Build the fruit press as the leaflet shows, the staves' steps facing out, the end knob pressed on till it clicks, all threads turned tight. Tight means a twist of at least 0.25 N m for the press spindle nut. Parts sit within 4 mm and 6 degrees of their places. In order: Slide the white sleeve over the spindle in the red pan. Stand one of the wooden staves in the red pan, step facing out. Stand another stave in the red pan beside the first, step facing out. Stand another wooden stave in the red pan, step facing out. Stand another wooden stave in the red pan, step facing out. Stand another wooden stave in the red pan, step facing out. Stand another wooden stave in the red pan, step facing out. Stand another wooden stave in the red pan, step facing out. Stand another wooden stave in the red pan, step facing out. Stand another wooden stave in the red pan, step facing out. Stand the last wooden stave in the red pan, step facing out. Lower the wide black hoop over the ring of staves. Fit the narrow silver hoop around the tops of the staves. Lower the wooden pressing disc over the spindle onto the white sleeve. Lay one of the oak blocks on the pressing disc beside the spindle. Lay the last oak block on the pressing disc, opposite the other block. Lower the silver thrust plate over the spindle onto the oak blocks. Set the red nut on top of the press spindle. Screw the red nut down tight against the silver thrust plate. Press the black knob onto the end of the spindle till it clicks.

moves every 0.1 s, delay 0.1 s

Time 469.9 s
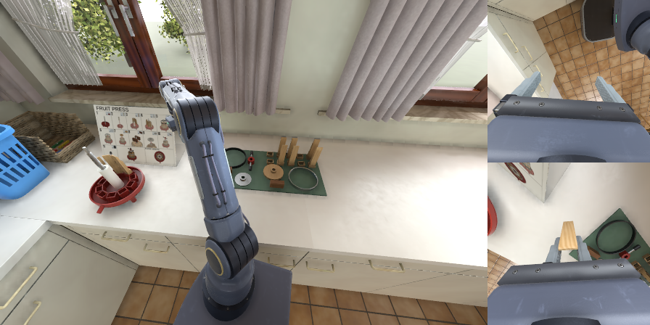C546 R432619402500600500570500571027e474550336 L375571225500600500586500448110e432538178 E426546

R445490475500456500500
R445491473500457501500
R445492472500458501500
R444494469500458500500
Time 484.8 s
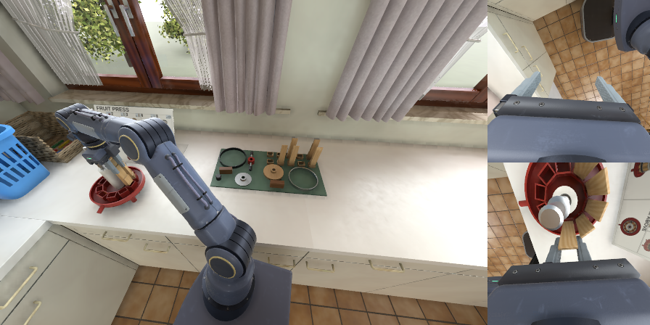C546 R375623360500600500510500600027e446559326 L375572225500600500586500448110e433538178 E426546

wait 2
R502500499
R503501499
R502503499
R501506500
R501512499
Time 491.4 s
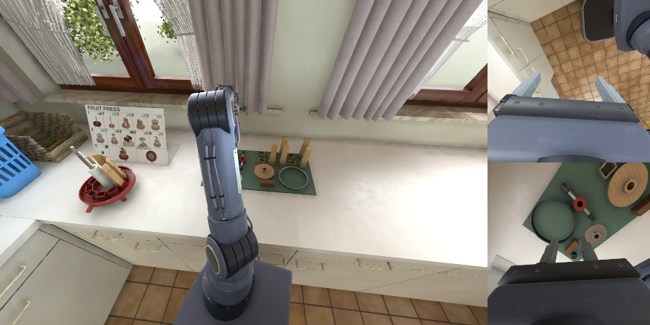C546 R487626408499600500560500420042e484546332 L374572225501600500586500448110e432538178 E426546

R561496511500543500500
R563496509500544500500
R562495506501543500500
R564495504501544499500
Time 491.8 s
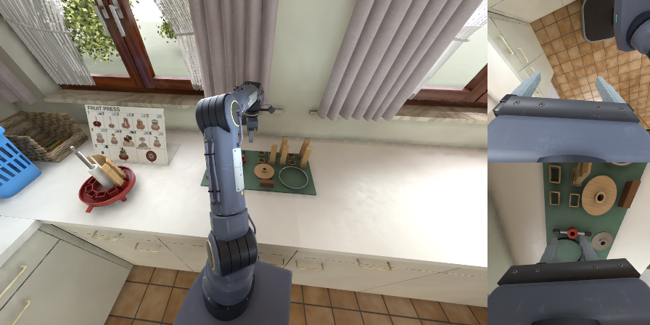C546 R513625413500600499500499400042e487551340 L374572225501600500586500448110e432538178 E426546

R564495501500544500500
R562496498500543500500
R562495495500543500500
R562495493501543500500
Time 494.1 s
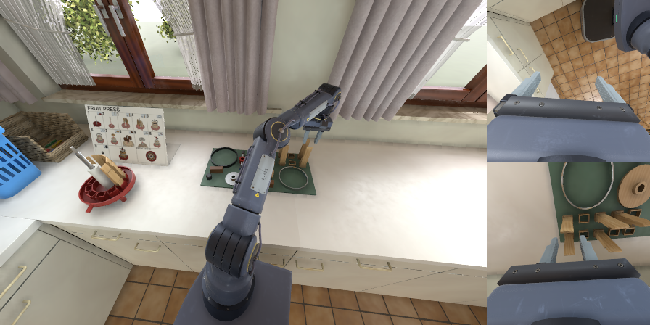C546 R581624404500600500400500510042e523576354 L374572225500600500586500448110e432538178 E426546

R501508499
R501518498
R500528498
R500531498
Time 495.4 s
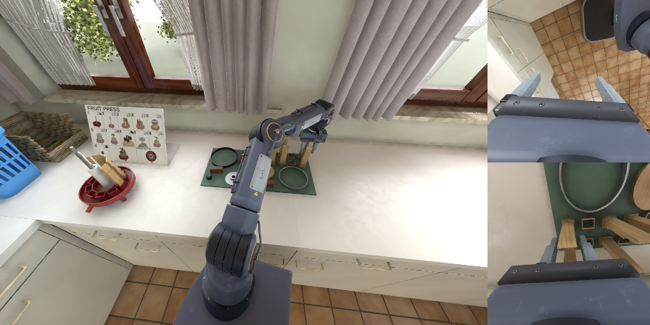C546 R581640404500600500401500511042e520579356 L374572225500600500586500448110e432538178 E426546

R500499499500500500463
R500499499500500500500
hold
hold
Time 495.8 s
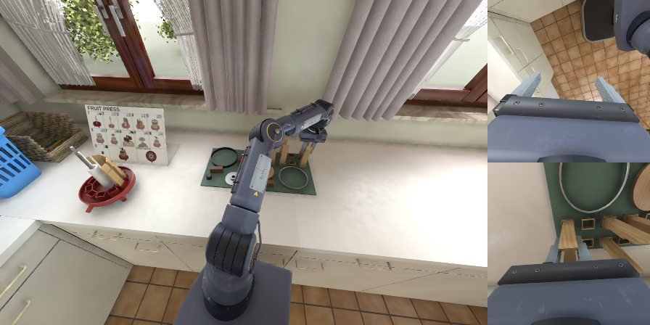C546 R581640404500600500401500510027e519579356 L374571225500600500586500448110e432538178 E426546

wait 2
R500491499
R500480499
R499464499500499500500
R496451499500497500500
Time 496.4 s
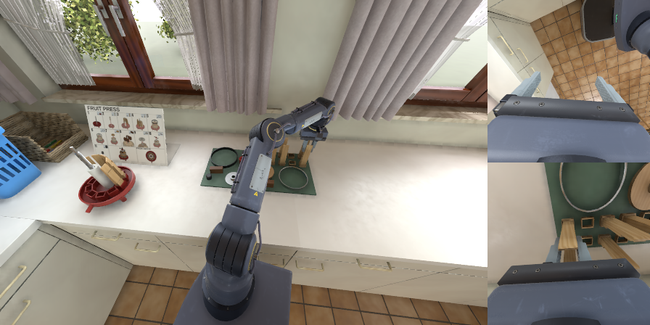C546 R581636404500600500401500510027e520578356 L374571225500600500586500448110e432538178 E426546

R487442500500491500500
R477440501500484500500
R464445502500476500500
R453456504500469501500e475480495
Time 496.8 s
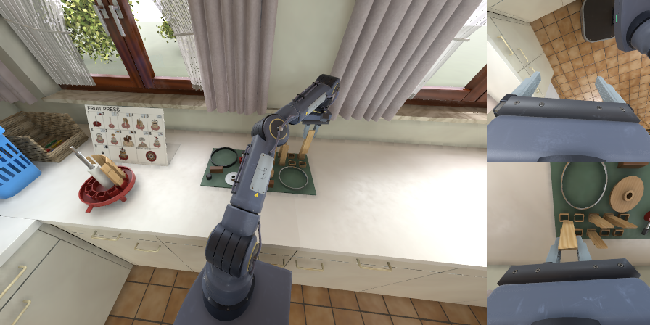C546 R576613405500600500400500497027e520571352 L374571225500600500586500448110e432538178 E426546

R446467506500463500500
R442474506500459500500
R440481505500457500500
R441487505499458501500
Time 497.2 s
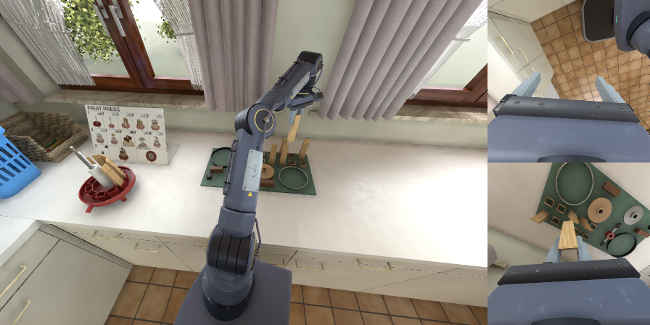C546 R553598408501600501416501446027e507561348 L374572225500600500586500448110e432538178 E426546

R439490505499456501500
R439492503500456500500
R438495501500457500500
R439496500500458500500
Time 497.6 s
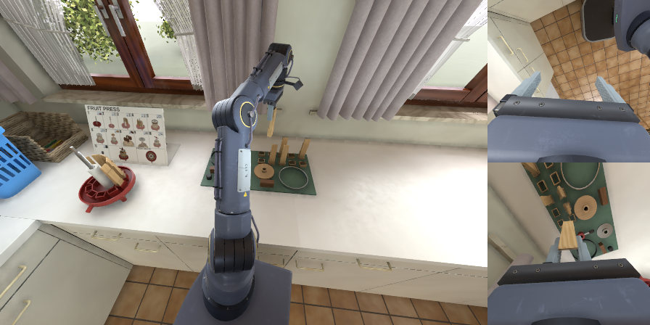C546 R527594410500600500464500407027e494552341 L374572225500600500586500448110e432538178 E426546

R437498499500457501500
R439499496500458501500
R439500493500459500500
R438501491500460500500
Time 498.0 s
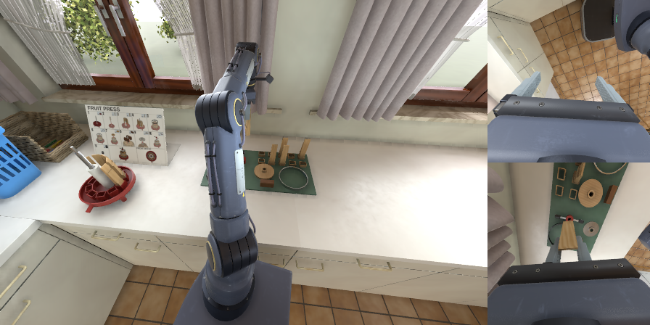C546 R501593410500600500527500404027e488546334 L374572225500600500586500448110e432538178 E426546

R436502489500461500500
R437503486499462500500
R437504483499463501500
R438505481500465501500
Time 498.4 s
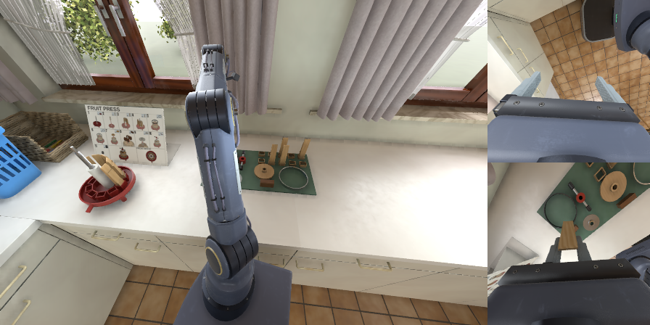C546 R474595406501600500576499435027e483544329 L374572225500600500586500448110e432538178 E426546

R437506478500466501500
R438506475500467500500
R439507473500469500500
R440508471500471500500
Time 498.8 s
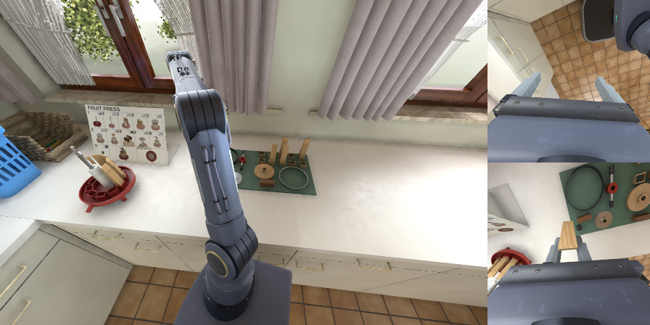C546 R447598398500600500598500480027e479543326 L375572225500600500586500448110e432538178 E426546

R440509469500473501500
R442509468500475501500
R444509467500477500500
R443511465500477500500
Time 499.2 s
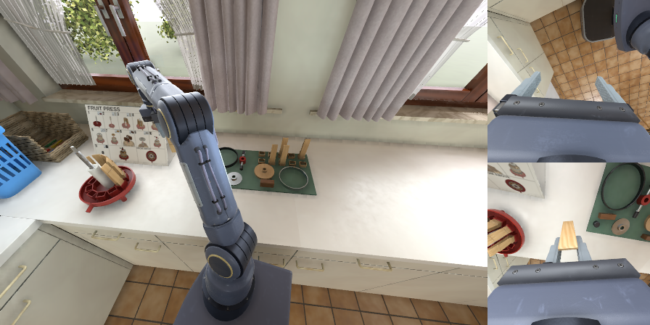C546 R424601387500600500599500516027e471544325 L375572225500600500586500448110e432538178 E426546

R444512464500479500500
R445512462500481501500
R445513460500482501500
R447513461500483501500
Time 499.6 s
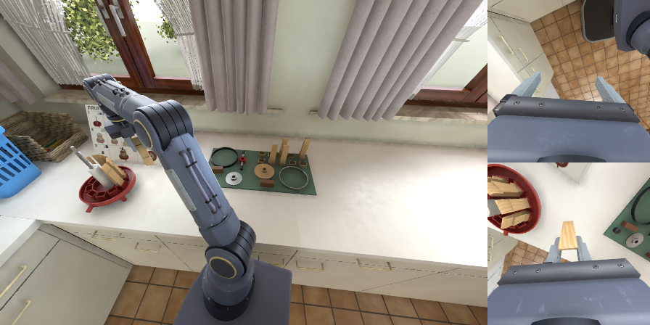C546 R396607370501600500586499551027e459548323 L375572225500600500586500448110e433538178 E426546

R449514461500485500500
R450515462500487500500
R456514467500489500500
R465513475499492501500
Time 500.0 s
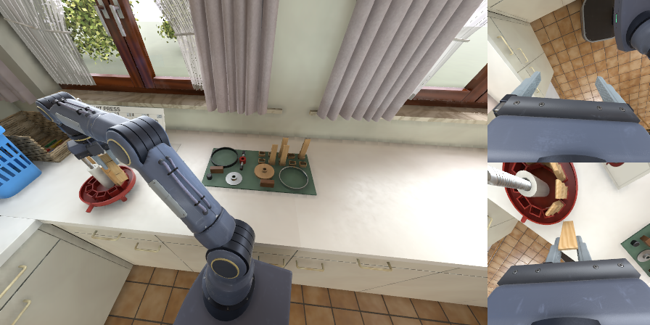C546 R373613354501600501572499569027e444556319 L375572225500600500586500448110e433538178 E426546

R476511491500495501500
R484511503
R489511508
R492510508
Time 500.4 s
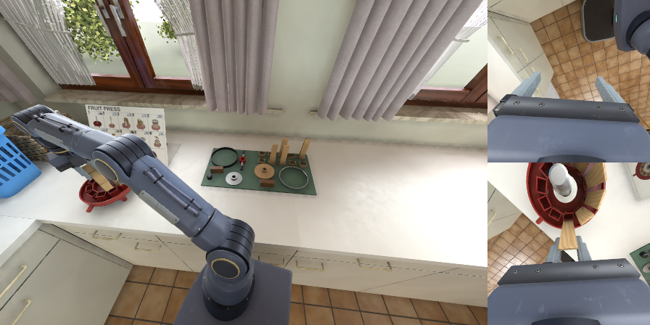C546 R361619349501600500566499575027e433566318 L375572225500600500586500448110e433538178 E426546

R496508505
R499506501
R501503499
R502501499
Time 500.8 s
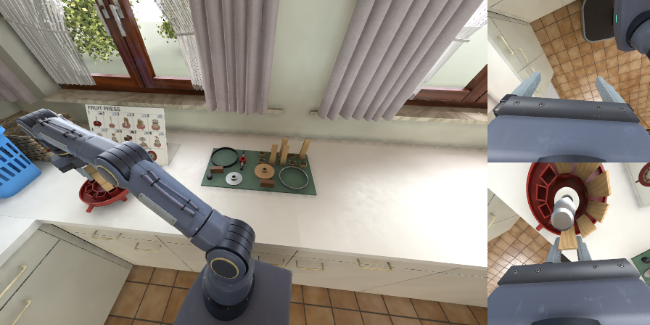C546 R359623351500600500566499575027e430571319 L375572225500600500586500448110e433538178 E426546

hold
hold
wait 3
R503499500
hold
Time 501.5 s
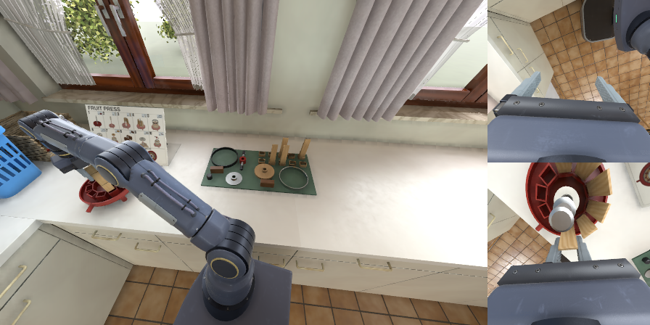C546 R359623351500600500566499575027e430571319 L375572225501600500586500448110e433538178 E426546

hold
hold
R503500498
R505501498
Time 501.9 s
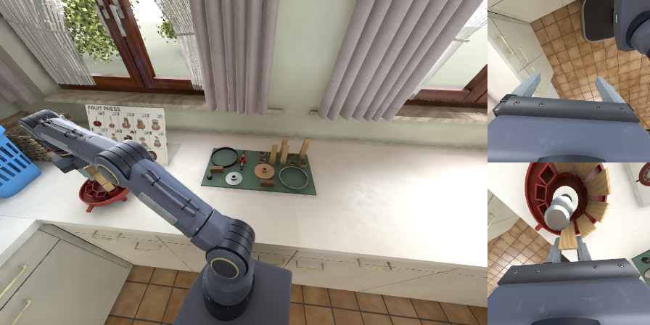C546 R359623351500600500566499575027e431571319 L375572225501600500586500448110e433538178 E426546

R504503499
R502506499
R501511499
R502514499
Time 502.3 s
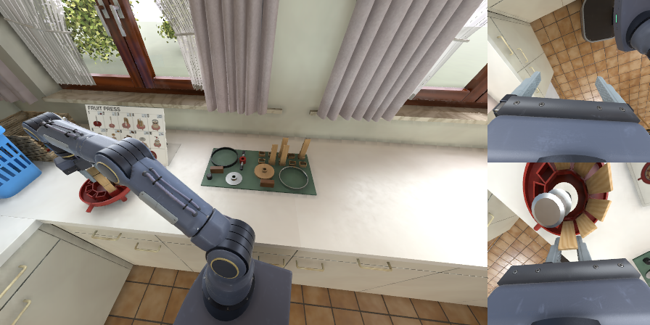C546 R360626351500600500566500575027e432569319 L375572225500600500586500448110e433538178 E426546

R502512500
R502509499
hold
R502501499500500500500
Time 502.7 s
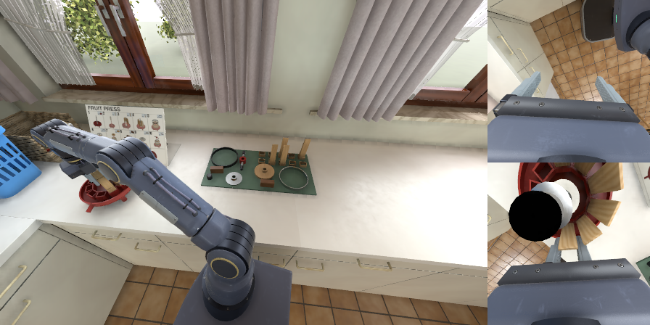C546 R360631351500600501566500575027e432569319 L375572225501600500586500448110e433538178 E426546

hold
hold
R501500499500500500510
R501500499500500500506
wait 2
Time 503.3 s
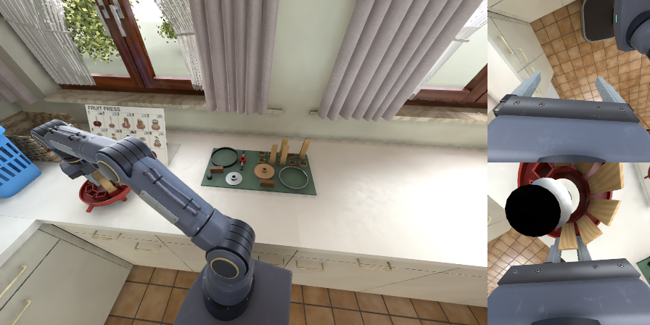C546 R360631351499600501567500575027e432568319 L375572225500600500586500448110e433538178 E426546

hold
R502499500
hold
hold
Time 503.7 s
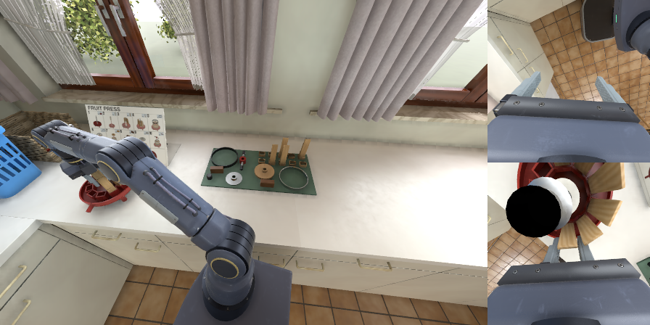C546 R360631351500600501566500575033e432568319 L375572225501600500586500448110e433538178 E426546

hold
hold
hold
hold
R505493495
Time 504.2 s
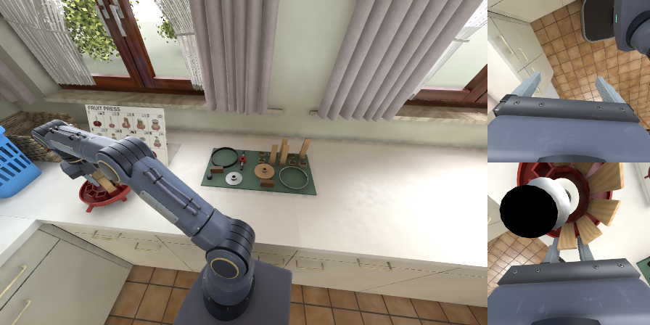C546 R360631351500600501566500575033e432568319 L375572225501600500586500448110e433538178 E426546

R510487492500500500509
R513485493
R516488498500501500500
R524493511500504500500e514485501
